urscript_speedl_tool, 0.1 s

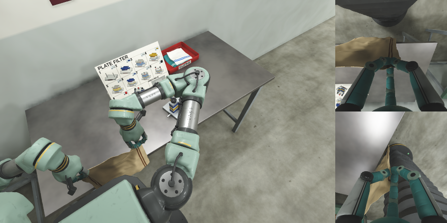R -166 696 318, 4 100 -5, 54 -6 -84, 2, tips 0 -8 145, 10 1 146, 4 7 142. L -378 696 182, 0 100 0, -48 0 -88, 0, tips 0 5 147, 5 -3 147, -9 -8 146. Base. Camera 913, -4 82 57, 100 5 0

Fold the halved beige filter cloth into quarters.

speedl(in_tool([0.000, -0.064, 0.101, 0.05, 0.01, -0.01]), a=5) # right
rq_move(182) # right
set_thumb([0.000, 0.000, 0.000]) # right
set_index([0.000, 0.000, 0.000]) # right
set_middle([0.000, 0.000, 0.000]) # right
speedl(in_tool([-0.046, -0.033, 0.098, 0.02, 0.00, -0.02]), a=5) # left
rq_move(173) # left
set_thumb([0.000, 0.000, 0.000]) # left
set_index([0.000, 0.000, 0.000]) # left
set_middle([0.000, 0.000, 0.000]) # left
set_base([0.000, 0.000, 0.00])
